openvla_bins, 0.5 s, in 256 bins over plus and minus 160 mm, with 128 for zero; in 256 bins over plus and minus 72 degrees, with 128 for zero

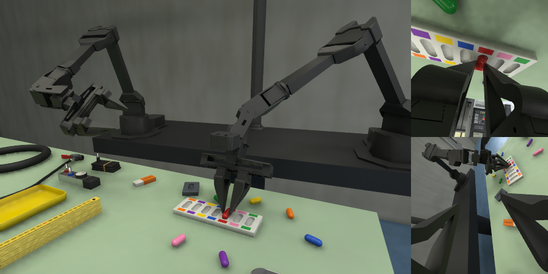R -218 -45 615, 95 30 -4, -26 78 -57, 64. L 44 146 504, -23 95 -21, 89 11 -45, 12. Camera 301, -2 -96 -26

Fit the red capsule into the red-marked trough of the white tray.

128 128 128 128 128 128 247 128 128 127 128 129 128 105
